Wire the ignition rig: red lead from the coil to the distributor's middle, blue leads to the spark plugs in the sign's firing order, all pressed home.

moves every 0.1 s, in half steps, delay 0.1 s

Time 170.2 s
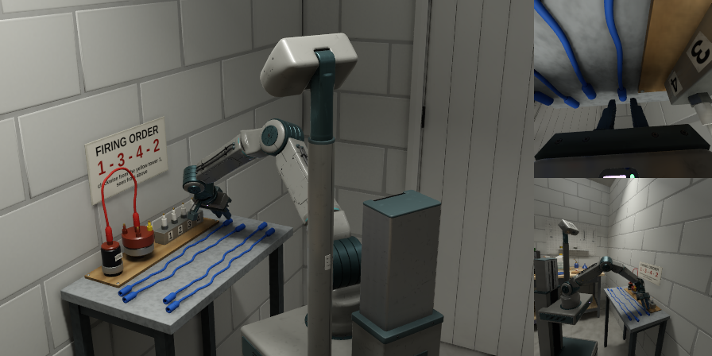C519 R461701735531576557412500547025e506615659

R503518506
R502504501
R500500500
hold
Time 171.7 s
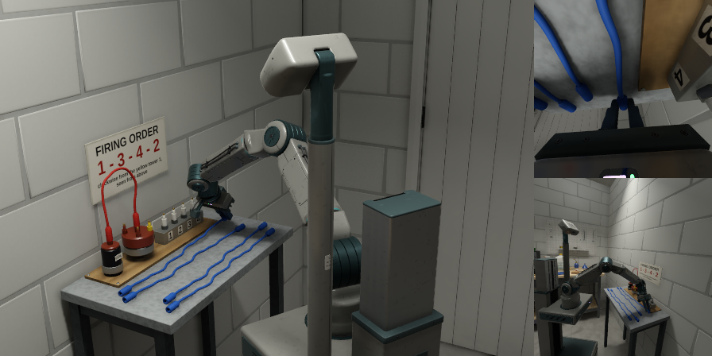C519 R461696736527581552416493554016e510612659

R485452494481528540500
R483460490479530544500
R482466492477532547500
R482464492479534548500
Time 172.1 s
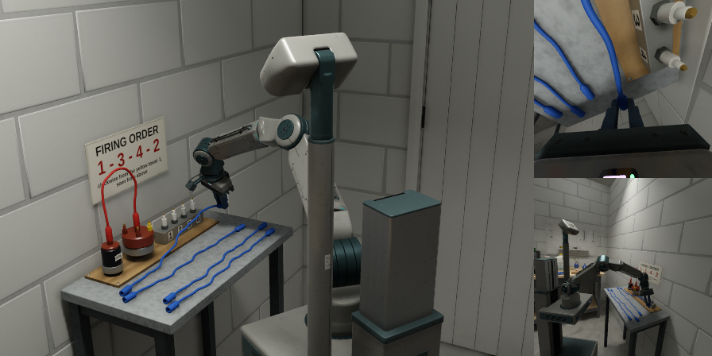C519 R457687734508593536435477573016e518610660

R480464491480534546500
R479464492480532546500
R481466493477532547500
R481468493477532547500e554504511
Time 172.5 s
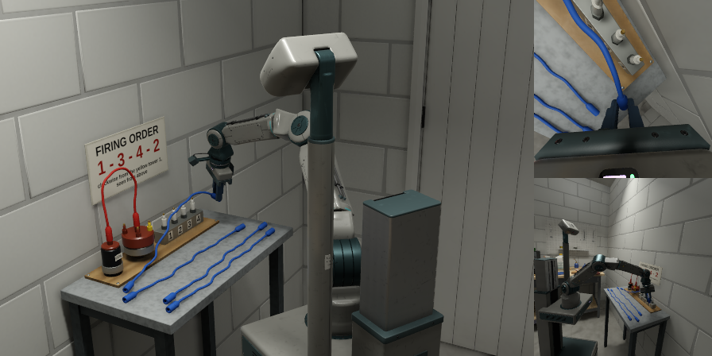C519 R453679733481595523465471589016e528608661

R478474494479532548500
R478478494479532548500
R478476494480532546500
R477476496478530545500
